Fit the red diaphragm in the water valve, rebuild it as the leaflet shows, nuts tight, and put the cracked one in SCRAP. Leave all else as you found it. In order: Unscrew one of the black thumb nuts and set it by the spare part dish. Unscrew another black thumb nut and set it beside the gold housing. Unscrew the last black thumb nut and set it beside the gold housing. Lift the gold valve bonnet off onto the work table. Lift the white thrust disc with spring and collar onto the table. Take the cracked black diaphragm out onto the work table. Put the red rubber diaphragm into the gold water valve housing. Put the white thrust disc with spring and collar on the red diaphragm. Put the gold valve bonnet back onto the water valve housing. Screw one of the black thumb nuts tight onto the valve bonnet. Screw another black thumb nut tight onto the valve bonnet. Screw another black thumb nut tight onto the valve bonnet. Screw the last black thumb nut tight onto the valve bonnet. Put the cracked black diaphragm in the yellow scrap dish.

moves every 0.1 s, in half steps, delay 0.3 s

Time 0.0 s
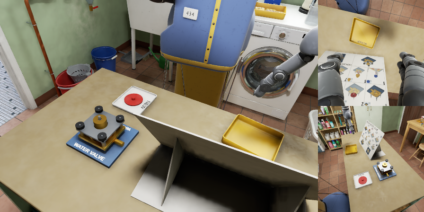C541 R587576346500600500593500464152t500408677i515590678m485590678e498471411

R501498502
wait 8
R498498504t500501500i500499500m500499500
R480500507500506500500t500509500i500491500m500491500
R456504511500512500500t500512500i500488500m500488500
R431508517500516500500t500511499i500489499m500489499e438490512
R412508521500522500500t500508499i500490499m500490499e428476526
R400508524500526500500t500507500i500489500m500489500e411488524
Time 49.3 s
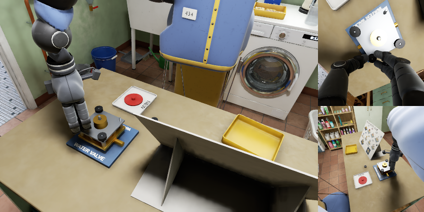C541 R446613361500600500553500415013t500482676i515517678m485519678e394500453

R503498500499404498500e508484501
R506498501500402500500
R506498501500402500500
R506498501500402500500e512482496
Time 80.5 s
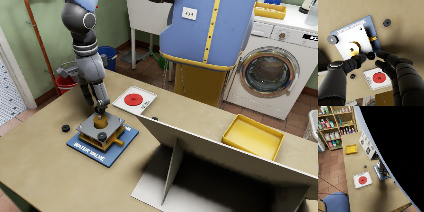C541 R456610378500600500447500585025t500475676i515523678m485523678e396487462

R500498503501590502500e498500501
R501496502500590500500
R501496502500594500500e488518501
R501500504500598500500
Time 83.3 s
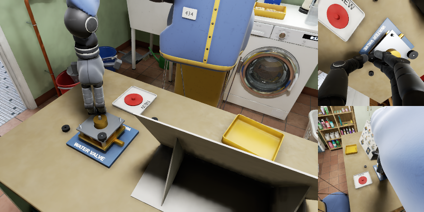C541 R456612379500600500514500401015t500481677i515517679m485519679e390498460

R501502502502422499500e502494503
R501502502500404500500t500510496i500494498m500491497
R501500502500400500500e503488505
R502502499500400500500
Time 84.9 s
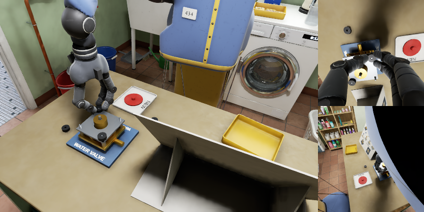C541 R456612378500600500559500581012t500482676i515515677m485517678e395489461

R505502504502402499500
R506502505500402500500e509488499
R506502505500402500500e510486500
R506502505502400499500e512486496
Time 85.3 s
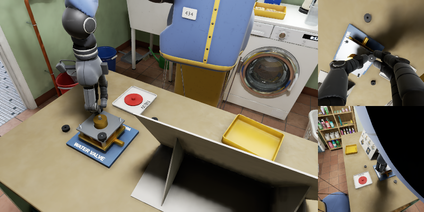C541 R456612378500600500490500599012t500481676i515515677m485517678e397485461

R506502505502402499500e510486497
R505502507500402500500e510486500
R505502507500402500500e510488500
R505502507500400500500e512488499
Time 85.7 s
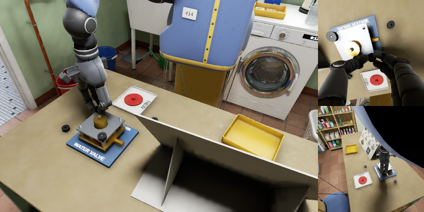C541 R456612378500600500426500567012t500482676i515515677m485517678e400481461

R503502508502400499500e512486499
R502502506502402499500e512486499
R502502506500402500500
R502502506500412500500
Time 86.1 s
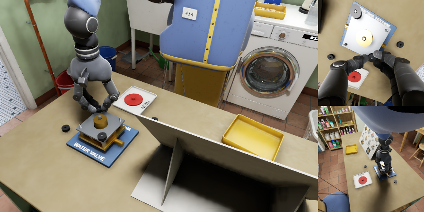C541 R457612378500600500400500501012t500482676i515516677m485517678e404477461

R501502504500446500500
hold
hold
Ri500495498m500492497
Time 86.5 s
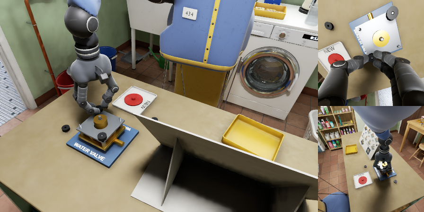C541 R457612379500600500421500439012t500482676i515516677m485517678e407473462

R502500503t500505498i500498499m500496499
R502498503t500499500i500501500m500501500e489514498
R502494503t500498500i500501500m500502500e489514498
R502490503500506500500t500497500i500502500m500503500
R502488503500540500500t500496500i500504500m500503500
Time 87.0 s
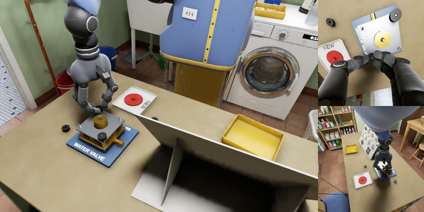C541 R457612379500600500422500437013t500482676i515516677m485518678e407473462

R503488500501576502500t500497500m500503500
R503492498501594502500t500498500i500504500e487520495
R503496498500598500500t500498500i500503500m500502500e486520498
R503496498500598500500
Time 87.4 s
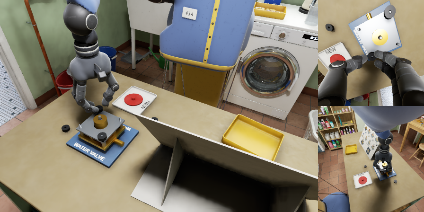C541 R457610379500600500411500454020t500478676i515519678m485521678e405474463

R500496500500596500500
R500496500500598500500e483524497
R503498500501596502500
R504498499501598502500t500499501
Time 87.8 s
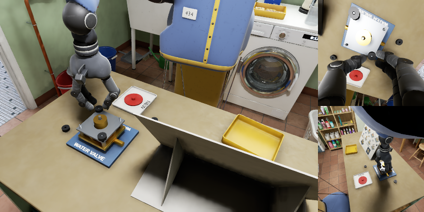C541 R457610378500600500403500525025t500476676i515523678m485523678e402478462

R503498500498596501500e486522500
R500498503498598501500
R501498502500598500500e487522499
R500498500500598500500
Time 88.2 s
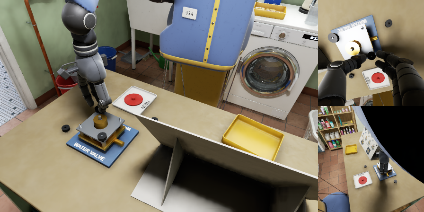C541 R456610378500600500444500583026t500475676i515523678m485523678e399483462

R502496499501596502500
R501498502501596502500e489518498
R502498503500596500500
R502496503500598500500e488518501
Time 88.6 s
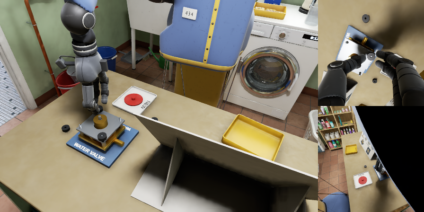C541 R456610378501600500514500599026t500475677i515523678m485523678e396487462

R501498504500598500500
R502498503501598502500e489520498
R502498503501596502500
R504498502500596500500e492516499
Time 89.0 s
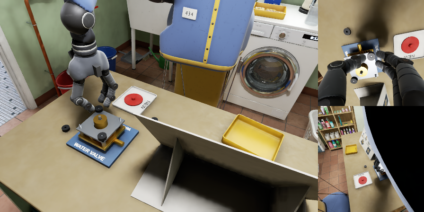C541 R456610378501600500576500565026t500475677i515523678m485523678e394490462

R504498502500596500500
R502498503500596500500
R502498503500598500500e492518499
R502496503501598502500
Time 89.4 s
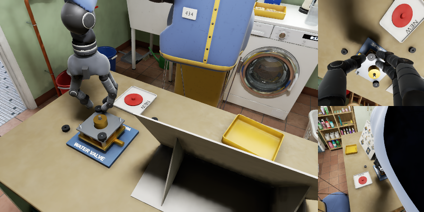C541 R456610379500600500600500497026t500475677i515523678m485523678e392493462

R504496502501596502500
R506502501500596500500e493518497
R504506502500596500500
R504506502500584500500
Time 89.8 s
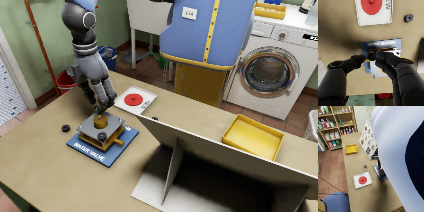C541 R456610379500600500573500431026t500475677i515523678m485523678e391496461

R504502502500548500500
R503500500498516501500
R503498500
R504498502500500500500
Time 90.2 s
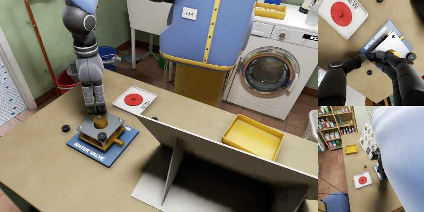C541 R456611379500600500516500401026t500475677i515523678m485523678e389500461

hold
Rt500506500i500496501m500495500e501496502
R503502500i500491501m500490500e504492499
R503504500t500506500i500496500m500495500e506488501
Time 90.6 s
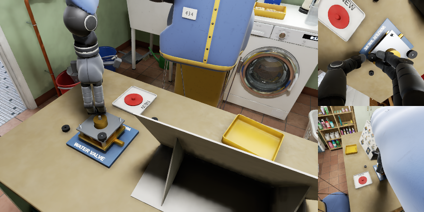C541 R456611379500600500514500401026t500475677i515523678m485523678e389501461

R503504500t500506500i500494500m500500499e507486500
R502502503t500503499i500498499m500497499e506490501
Rt500507497i500494498m500493498e504492502
R501502502500490500500t500511495i500491496m500489497
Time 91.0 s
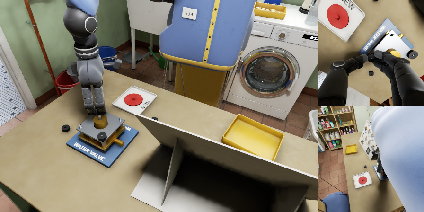C541 R456612379500600500514500401016t500480677i515518678m485519679e390499460

R501500502500456500500
R501500502500420500500
R500500500500404500500e504492502
R500500500500402500500
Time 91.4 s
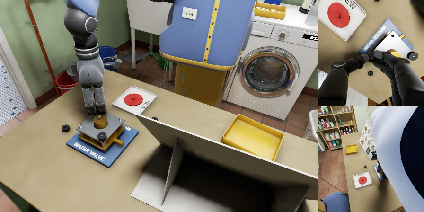C541 R456612379500600500520500402013t500482676i515516678m485519678e392496461

R503500500500404500500e506490501
R503502500500406500500
R503500500500406500500
R503500500500406500500
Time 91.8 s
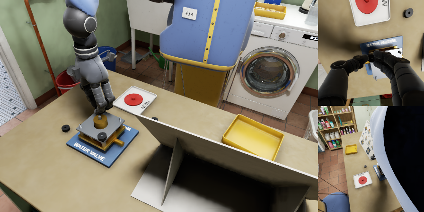C541 R456612379500600500578500438013t500482676i515516678m485518678e392493461

R503500500500404500500i500494498
R504500499500404500500
R504502499500402500500e506492498
R506502501500400500500
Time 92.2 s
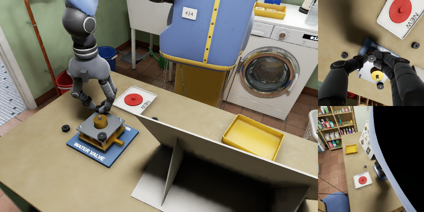C541 R455612379500600499600500503013t500481676i515515677m485518678e393491462

R506500501500400500500
R506500501502402499500e509488499
R506502501502402499500
R507500503500402500500e510486497
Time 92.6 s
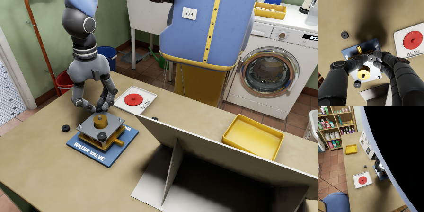C541 R456612378500600499573500568013t500480677i515515677m485517678e395489462

R507500503500400500500
R507502503500400500500e510486497
R505502504500402500500
R506500505500402500500e512486499
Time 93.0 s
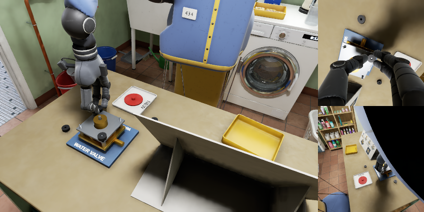C541 R456612378500600500508500600013t500481677i515515677m485517678e398485461

R506502505500402500500e512484499
R506502505500402500500e512484499
R505502507502402499500e512486499
R505502507502400499500e512486499
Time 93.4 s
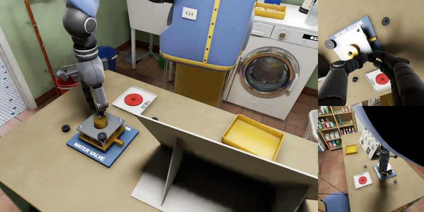C541 R456612378500600500439500580013t500481676i515515677m485517678e401481461

R505500507500402500500e512486499
R505502507500402500500e512486499
R503502508500402500500t500512495m500492497e513486498
R502500506500402500500e514486500
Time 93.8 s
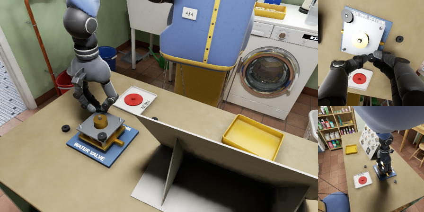C541 R457612378500600500402500519013t500481676i515515678m485517678e404476461

R502502506502410499500
R501502504502446499500
hold
hold
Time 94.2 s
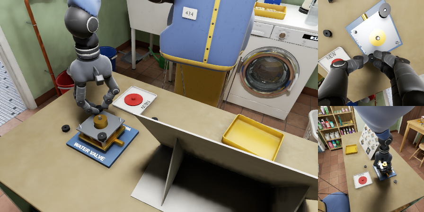C541 R457612379500600500414500449013t500482676i515516678m485518678e408471462

Rt500510496i500494498
R501498504t500505498i500497499m500495498
R501496504t500499500i500501500m500501500e486516500
R502494503t500498500i500502500m500502500e478524501
R502490503501506502500t500497500i500503500m500503500e473530500
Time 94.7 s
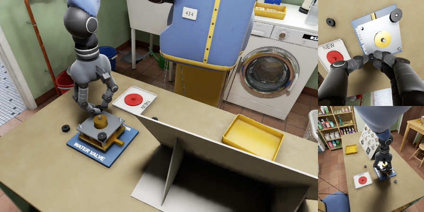C541 R457612379500600500423500437013t500482676i515516678m485518678e409471462

R502488503500540503500t500496500i500504500m500504500e459550497
R503488500498578501500t500497500m500503500
R502492499500594500500i500503500
R503494498500596500500t500499500
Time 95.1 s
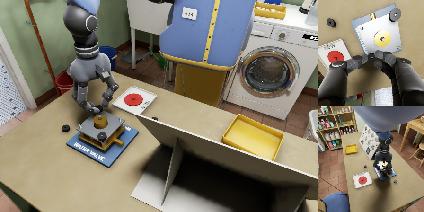C541 R457611379500600500419500441019t500479676i515519678m485521678e405474462

R504496499501596502500t500499500i500502500e489520495
R503496500501598502500
R503498500500598500500
R502498499500596500500e486522498
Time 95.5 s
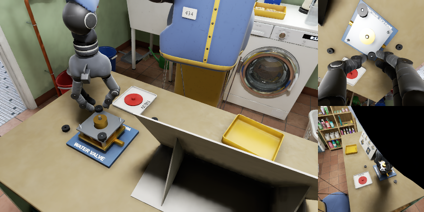C541 R457610379500600500400500506024t500476676i515522678m485523678e399482462

R500498500500596500500
R503498500500596500500e489518498
R501498502501596502500
R502496499501596502500
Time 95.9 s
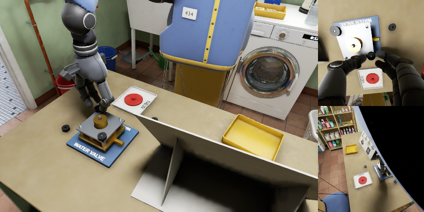C541 R456610378501600500430500572025t500476676i515523678m485523678e397486462

R503498500498594501500e491516501
R500498503498590501500e498502504
R500496503500590500500
R501496502500594500500e492514499
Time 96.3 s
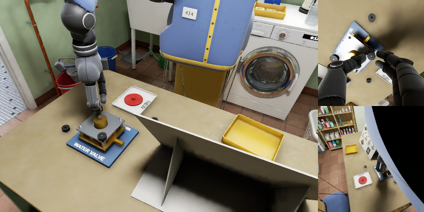C541 R456610378501600500496500600025t500476676i515523678m485523678e394490461

R501500502501596502500
R504498502501596502500e492518496
R502498503500596500500
R502496503500596500500e490518503
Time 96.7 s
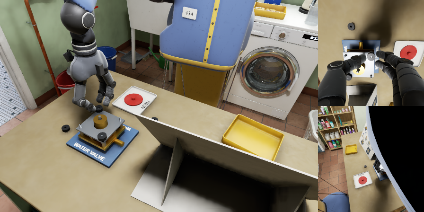C541 R456610378500600500561500579025t500476676i515523678m485523678e393491462

R502498503500598500500
R502498503500598500500e492516499
R502498503500596500500
R504496502501596502500
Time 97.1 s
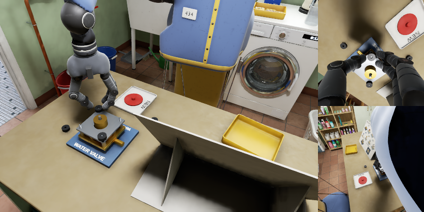C541 R456610379500600500598500519025t500476676i515523678m485523678e392494462

R504498502501596502500e495516496
R504498502500596500500
R505500504500596500500e493516500
R504504502500594500500
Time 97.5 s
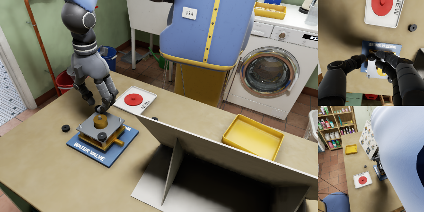C541 R456610379500600500590500456025t500476676i515523678m485523678e390497461

R506506501500588500500e494518495
R504510502500558500500
R504510502e503498498
R503506500e504492499
